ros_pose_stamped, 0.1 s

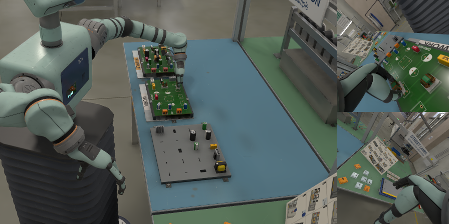R 366 -434 422, 0 0 -100, 100 0 0, 81, tips 13 -10 103, 18 89 104, 3 90 105. L 303 574 53, 0 0 -100, -43 90 0, 11, tips 12 -23 104, 13 -54 105, 6 -38 53. Base. Camera 635 -942 1040, -19 78 -60, 96 27 4
right_pose: {position: {x: 0.3656, y: -0.4335, z: 0.4225}, orientation: {x: 0.707, y: 0.707, z: 0.000, w: 0.000}}
right_gripper: {position: 0.0806}
right_thumb: {thumb_x: 0.0126, thumb_y: -0.0103, thumb_z: 0.1033}
right_index: {index_x: 0.0178, index_y: 0.0890, index_z: 0.1043}
right_middle: {middle_x: 0.0034, middle_y: 0.0896, middle_z: 0.1053}
left_pose: {position: {x: 0.3034, y: 0.5741, z: 0.0531}, orientation: {x: -0.220, y: 0.976, z: 0.002, w: 0.001}}
left_gripper: {position: 0.0107}
left_thumb: {thumb_x: 0.0124, thumb_y: -0.0228, thumb_z: 0.1045}
left_index: {index_x: 0.0131, index_y: -0.0542, index_z: 0.1049}
left_middle: {middle_x: 0.0057, middle_y: -0.0379, middle_z: 0.0529}
base: {forward: 0.0000, left: 0.0000, turn_left: 0.000}

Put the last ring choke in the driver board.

right_pose: {position: {x: 0.3654, y: -0.4333, z: 0.4226}, orientation: {x: 0.707, y: 0.707, z: 0.000, w: 0.000}}
left_pose: {position: {x: 0.3029, y: 0.5738, z: 0.0532}, orientation: {x: -0.220, y: 0.975, z: 0.003, w: 0.000}}
left_gripper: {position: 0.0000}
left_thumb: {thumb_x: 0.0136, thumb_y: -0.0306, thumb_z: 0.1026}
left_index: {index_x: 0.0143, index_y: -0.0450, index_z: 0.1022}
left_middle: {middle_x: 0.0058, middle_y: -0.0379, middle_z: 0.0529}
base: {forward: 0.0000, left: -0.0002, turn_left: 0.000}
